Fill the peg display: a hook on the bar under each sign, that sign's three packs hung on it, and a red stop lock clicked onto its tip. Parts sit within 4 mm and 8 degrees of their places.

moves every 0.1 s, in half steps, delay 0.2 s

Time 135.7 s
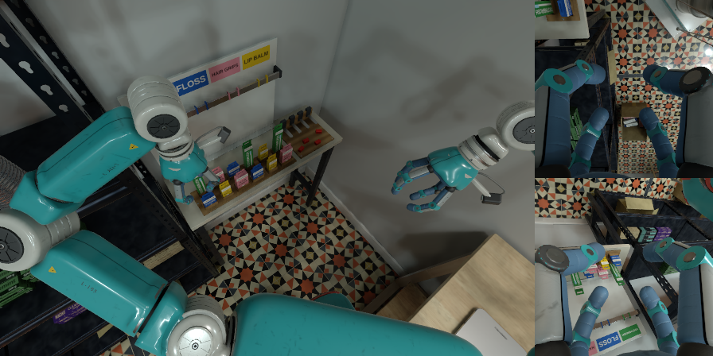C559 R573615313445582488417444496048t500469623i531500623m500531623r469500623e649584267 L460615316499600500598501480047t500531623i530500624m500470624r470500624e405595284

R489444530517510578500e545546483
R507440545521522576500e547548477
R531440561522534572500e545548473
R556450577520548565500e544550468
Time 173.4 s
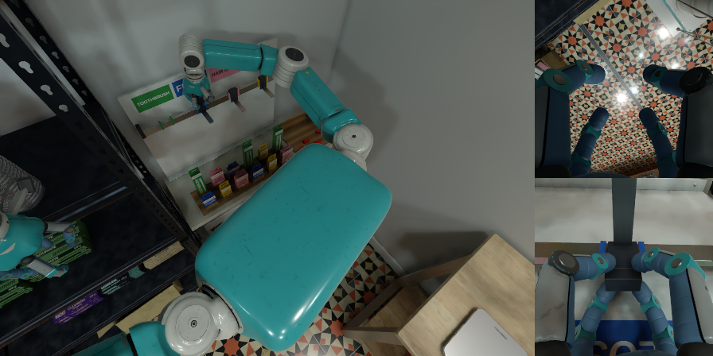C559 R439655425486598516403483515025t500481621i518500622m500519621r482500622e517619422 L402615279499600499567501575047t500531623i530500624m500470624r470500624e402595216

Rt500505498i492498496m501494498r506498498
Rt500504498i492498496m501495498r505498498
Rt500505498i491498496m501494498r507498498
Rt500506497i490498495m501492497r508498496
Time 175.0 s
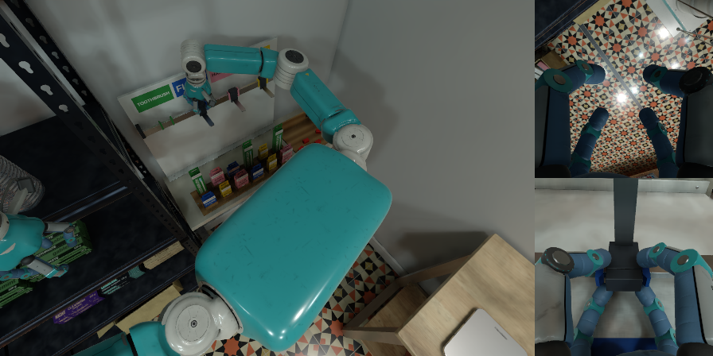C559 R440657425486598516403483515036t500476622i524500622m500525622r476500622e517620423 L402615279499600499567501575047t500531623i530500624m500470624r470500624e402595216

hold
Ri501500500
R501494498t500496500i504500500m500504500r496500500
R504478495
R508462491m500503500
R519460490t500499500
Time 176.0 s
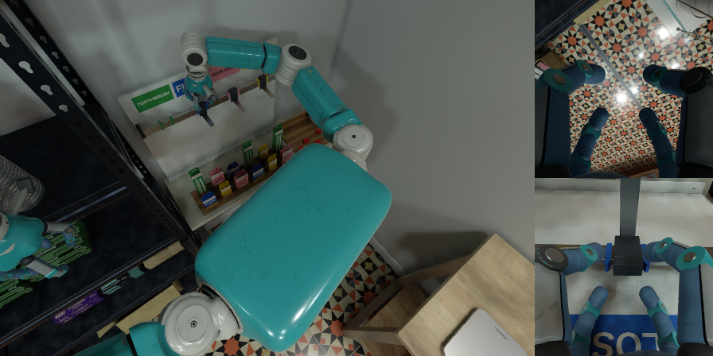C559 R445650422486597517403483515048t500469623i531500623m500531623r469500623e523616425 L402615279499600499567501575047t500531623i530500624m500470624r470500624e402595216

R611514505502502501500e604510530
R610520507502500501500e610508523
R609524509e615506514
R608530510501500498500
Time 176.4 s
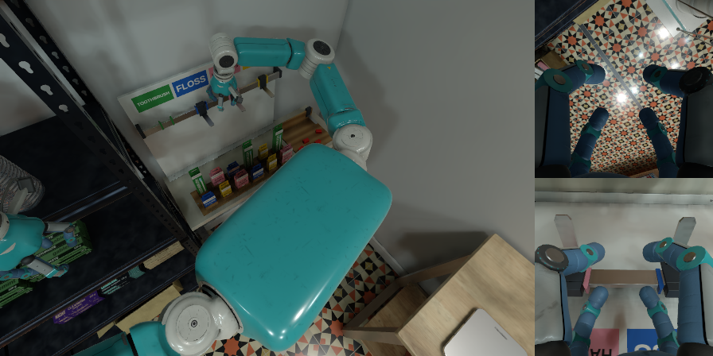C559 R465652423485597519403482515048t500469623i531500623m500531623r469500623e540617431 L402615279499600499567501575047t500531623i530500624m500470624r470500624e402595216

R607534514503500500500
R601540518
R598546523
R591552527500502500500
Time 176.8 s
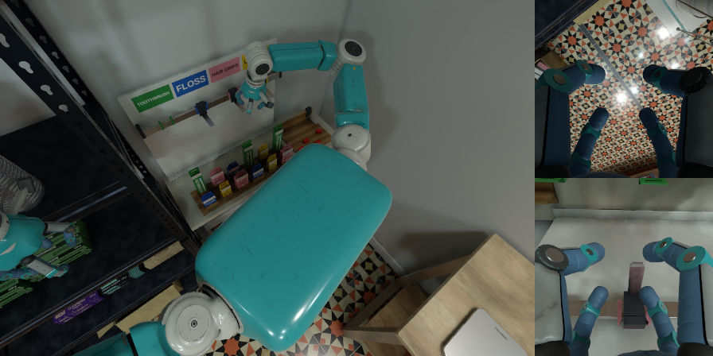C559 R488658426484596521403481515048t500469623i531500623m500531623r469500623e565618432 L402615279499600499567501575047t500531623i530500624m500470624r470500624e402595216

R584558532
R578564540502500501500
R573568546
R565568553
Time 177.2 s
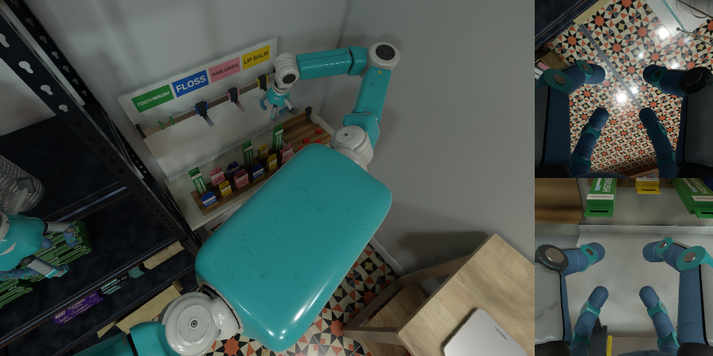C559 R510672433484596522403480515048t500469623i531500623m500531623r469500623e593616423 L402615279499600499567501575047t500531623i530500624m500470624r470500624e402595216

R560566559
R558562568
R558556575500502503500
R555550581
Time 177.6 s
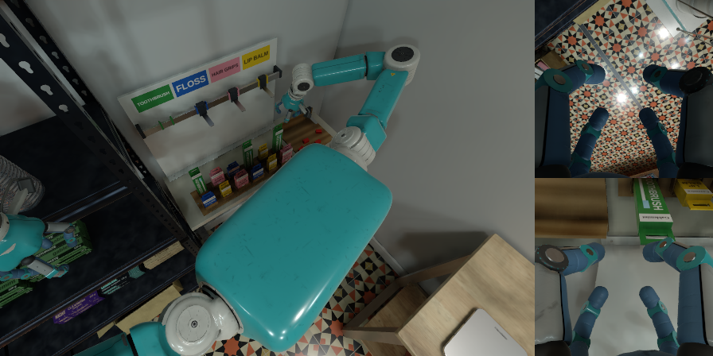C559 R523685444483596523403480514048t500469623i531500623m500531623r469500623e599614418 L402615279499600499567501575047t500531623i530500624m500470624r470500624e402595216

R554546583502500501500
R553544584
R553544584502500501500
R553542584503500503500
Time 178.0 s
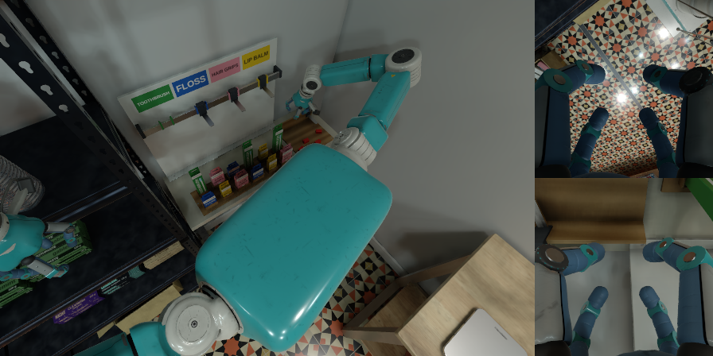C559 R535697462483596524403479515048t500469623i531500623m500531623r469500623e601615417 L402615279499600499567501575047t500531623i530500624m500470624r470500624e402595216

R553544584
R551546580e481538518
R549544573503502500500
R537534556504502501500
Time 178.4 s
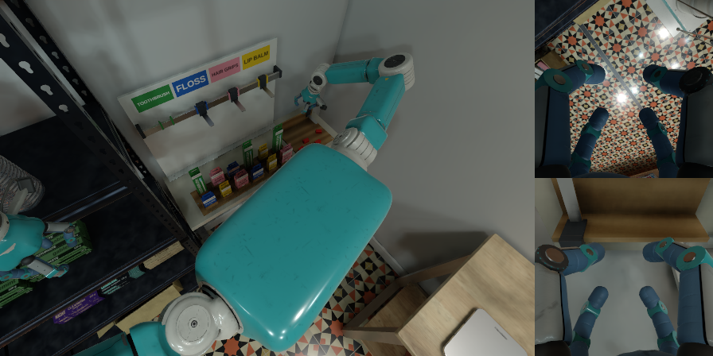C559 R547707480482595525404478514048t500469623i531500623m500531623r469500623e600622420 L402615279499600499567501575047t500531623i530500624m500470624r470500624e402595216

R528524535
R515510517
hold
R500498500
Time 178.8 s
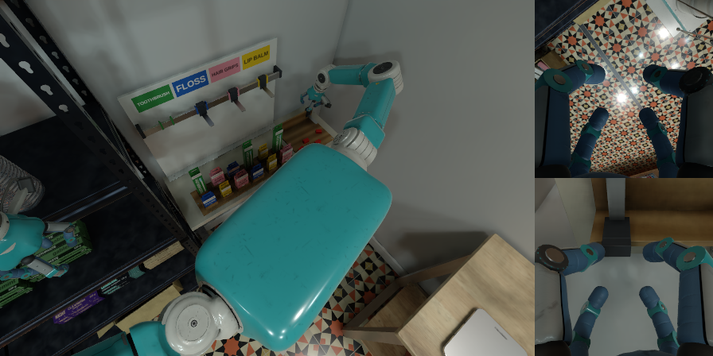C559 R556715493482595527404477515048t500469623i531500623m500531623r469500623e596630423 L402615279499600499567501575047t500531623i530500624m500470624r470500624e402595216

hold
R501500498
R500512500
R500524500
R502528501
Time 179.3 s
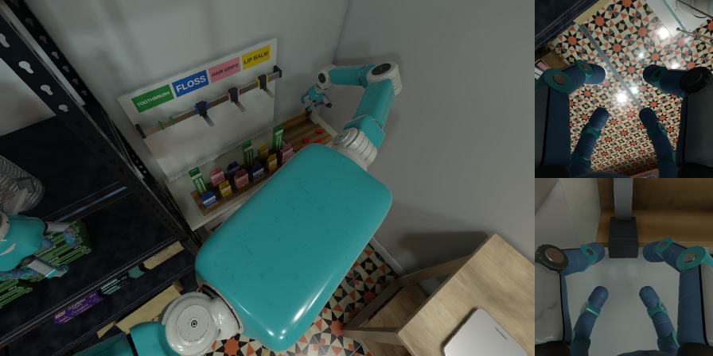C559 R556716494482594527404477515048t500469623i531500623m500531623r469500623e595631423 L402615279499600499567501575047t500531623i530500624m500470624r470500624e402595216

R502528501
R500524500
R500520500
R501512498
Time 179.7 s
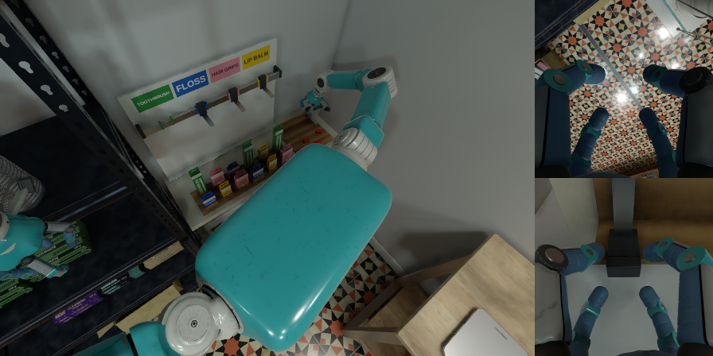C559 R556723494482595527404477515048t500469623i531500623m500531623r469500623e594636424 L402615279499600499567501575047t500531623i530500624m500470624r470500624e402595216

R501502498
hold
hold
Rt500504500i496500500m500496500r504500500
Rt500512500i488500500m500488500r512500500
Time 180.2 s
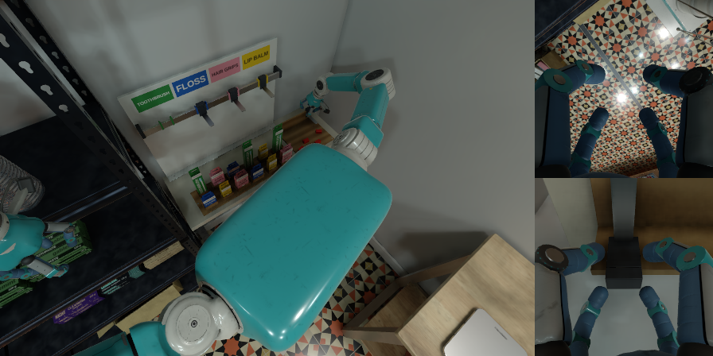C559 R556725494482595527404477515048t500469623i531500623m500531623r469500623e593637424 L402615279499600499567501575047t500531623i530500624m500470624r470500624e402595216

Rt500512500m500488500
Rt500512500i488500500m500488500r512500500
Rt500502499i496500498m500496498r504500498
Rt500504497i493500496m500493496r507500496
Rt500506496i492500495m500491495r509500495
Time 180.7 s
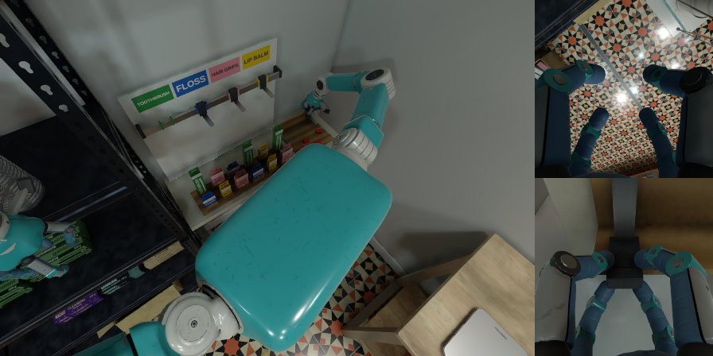C559 R556725494482595527404477515027t500480624i521500624m500521624r479500624e593637424 L402615279499600499567501575047t500531623i530500624m500470624r470500624e402595216

Rm500492496r508500496
hold
Rt500505498r506500498
hold
R500494500
R500476500
R503456497
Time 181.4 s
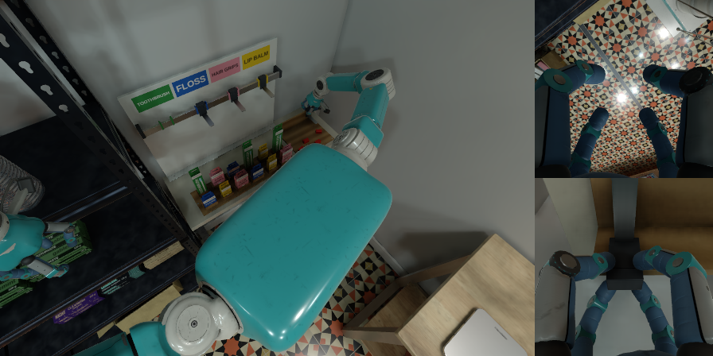C559 R556725494482595527404477515025t500480622i520500622m500519622r481500622e593637424 L402615279499600499567501575047t500531623i530500624m500470624r470500624e402595216

R507442485i491500497r507500497
R507434469t500506497i490500496m500492496r508500496
R493428451498498499500t500505498i493499497m500494498r506499498
R475424436497498497500i493499497r505499498
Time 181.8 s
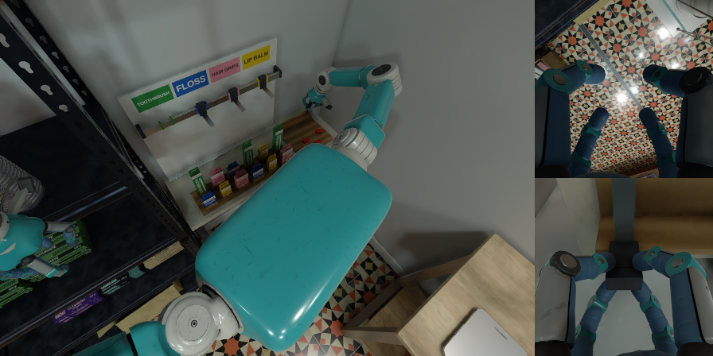C559 R557716492482594527404477515024t500481622i519500622m500518622r482500622e596631423 L402615279499600499567501575047t500531623i530500624m500470624r470500624e402595216

R460428429495500496500i493499497r505499498
R451434427i492499496r506499497
R446438427496500499500t500507497i490499496m501492497r508499497
R445444425494500498500t500505498i493499497m501495498r505499498
